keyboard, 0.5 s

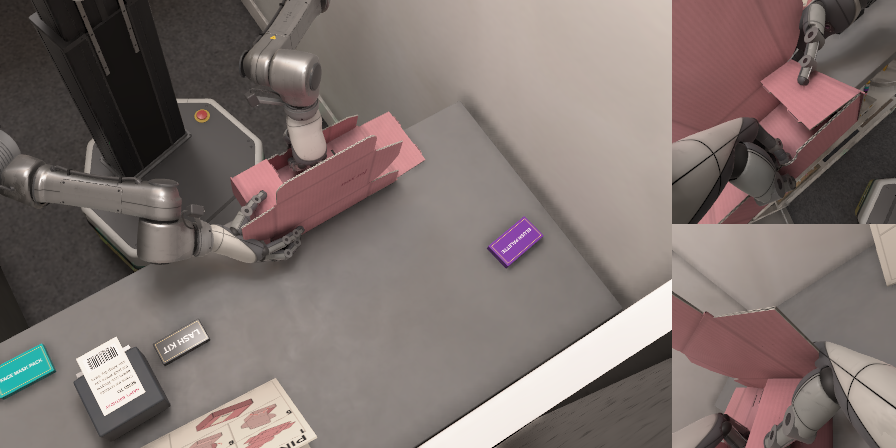R -50 1239 547, 58 27 77, 69 35 -64, 82, tips 11 5 136, 24 100 138, 6 104 135, -11 105 131. L -21 1285 698, -16 95 27, -40 -31 86, 0, tips 17 -40 134, 26 -55 134, 6 -54 132, -11 -50 129. Base. Camera 2170, 5 92 39, 100 -5 0

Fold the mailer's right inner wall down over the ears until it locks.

R> f8 s13 i3 q7 j2 x56 thumb 3 18 -6 index 0 -16 -2 middle 0 -13 -1 ring 0 -5 1
